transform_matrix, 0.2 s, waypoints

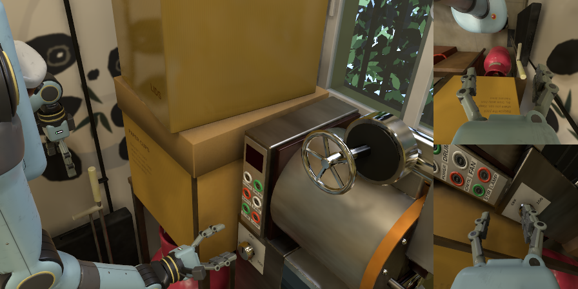R 456 -155 857, 100 0 -3, -3 -54 -84, 64. L 202 243 969, 0 0 -100, 0 100 0, 104. Camera 12 -738 1650, 48 67 -56, 81 -58 0
right matrix: 0.014 -0.029 0.999 0.456 -0.842 -0.539 -0.004 -0.155 0.539 -0.842 -0.032 0.857; gripper: 0.064
left matrix: -1.000 -0.002 0.000 0.202 -0.002 1.000 0.001 0.243 0.000 0.001 -1.000 0.969; gripper: 0.104

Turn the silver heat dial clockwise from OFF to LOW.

right matrix: 0.015 -0.031 0.999 0.456 -0.842 -0.539 -0.004 -0.155 0.539 -0.842 -0.034 0.834
left matrix: -1.000 -0.001 0.001 0.202 -0.001 1.000 0.000 0.243 -0.001 0.000 -1.000 0.947
